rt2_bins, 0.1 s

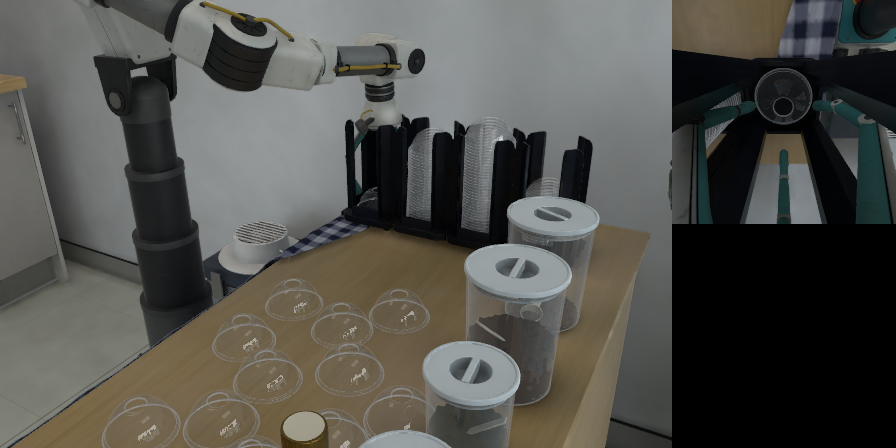R 399 283 59, 0 9 -100, -86 51 4, 99, tips 0 -56 199, 49 28 200, -48 28 200. Base. Camera 1008 -868 579, -49 76 -42, 85 52 -4

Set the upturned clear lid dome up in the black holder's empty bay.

0 128 128 132 128 128 128 110 128 128 128 128 128 128 128 128 128 128 128 128
